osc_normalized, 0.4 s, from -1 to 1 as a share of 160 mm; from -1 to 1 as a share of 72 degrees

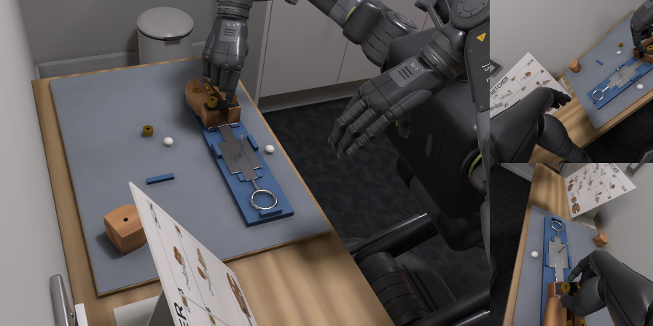R 441 -176 101, -1 -2 -100, 43 90 -2, 13, tips 15 27 124, 15 67 125, 6 43 74, -10 40 65, -22 39 59. L 311 105 209, 0 0 -100, -100 0 0, 96, tips 15 12 123, 21 -106 124, 4 -106 125, -13 -107 122, -28 -104 102. Camera 715 605 718, -27 -66 -70, -95 30 9

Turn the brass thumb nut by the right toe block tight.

[-0.004, 0.004, -0.042, 0.000, -0.001, 0.567, 0.72, 0.000, 0.000, 0.000, 0.000, 0.000, 0.000, 0.000, 0.000, 0.000, 0.000, 0.000, 0.000, 0.000, 0.000, 0.000, -0.003, -0.002, 0.001, 0.000, 0.000, 0.000, -1.00, 0.000, 0.000, 0.000, 0.000, 0.000, 0.000, 0.000, 0.000, 0.000, 0.000, 0.000, 0.000, 0.000, 0.000, 0.000]
